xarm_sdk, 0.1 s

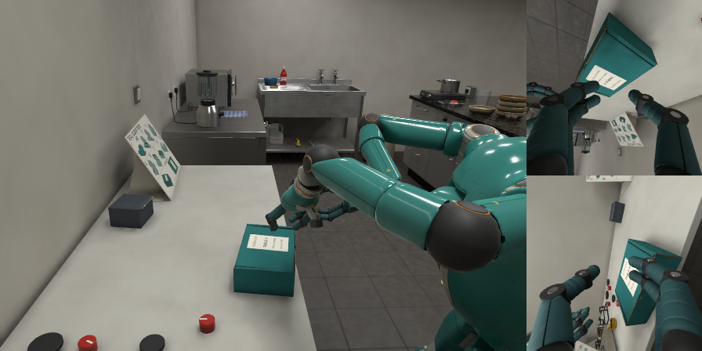R 489 -4 168, 96 17 -22, -16 -29 -94, 41, tips 0 -29 145, 12 28 147, -12 29 147. L 527 204 200, 37 -38 -85, 73 68 2, 40, tips 0 29 145, 12 -29 147, -12 -28 147. Base. Camera 357 1001 636, 26 -90 -36, -96 -28 2
right.set_servo_cartesian([488.6, -4.5, 168.2, -102.9, -14.3, -76.9])
right.set_gripper_position(273)
right.move_thumb(0.0, -29.3, 145.5)
right.move_index(11.5, 27.9, 146.6)
right.move_middle(-11.5, 28.7, 147.1)
left.set_servo_cartesian([526.7, 203.7, 199.9, 178.9, 32.1, 132.5])
left.set_gripper_position(270)
left.move_thumb(0.0, 29.1, 145.4)
left.move_index(11.5, -28.7, 146.8)
left.move_middle(-11.5, -27.6, 147.0)
base.move(0.0, 0.0, 0.0)

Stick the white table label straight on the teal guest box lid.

finish()
